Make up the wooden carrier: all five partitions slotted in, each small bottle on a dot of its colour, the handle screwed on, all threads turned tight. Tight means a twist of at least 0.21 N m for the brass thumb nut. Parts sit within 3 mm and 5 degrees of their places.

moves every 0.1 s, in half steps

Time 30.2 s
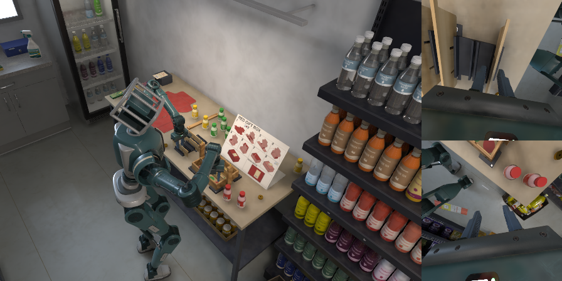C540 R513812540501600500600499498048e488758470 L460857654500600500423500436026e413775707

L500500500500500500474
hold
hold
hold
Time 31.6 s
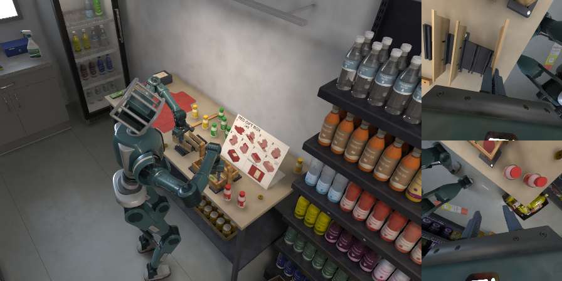C540 R513812540500600500600499497048e488758470 L463841648500600500433500426003e420766704

L537470429500462500500e581466460
L538478432500462500500
L541482434500462500500
L542486436498462499500
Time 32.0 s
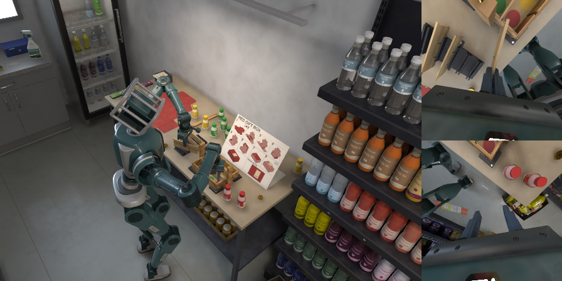C540 R513812540501600500600499498048e488758470 L471834631500600500459500409003e437760695

L543490442498464499500
L546492446500464500500
L549494448500462500500
L551494449498462499500
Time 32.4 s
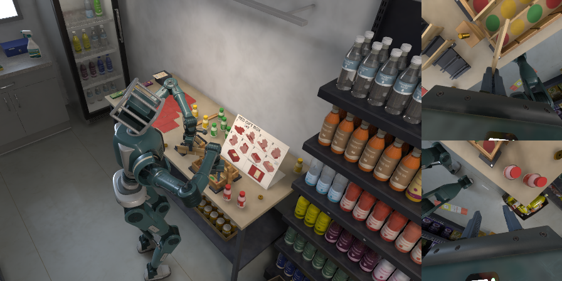C540 R513812540501600500600499498048e488758470 L481832619499600500485500401003e449758684

L553496452499462497500
L554498455501462498500e542494448
L557500457500464500500e538494446
L561500459500464500500
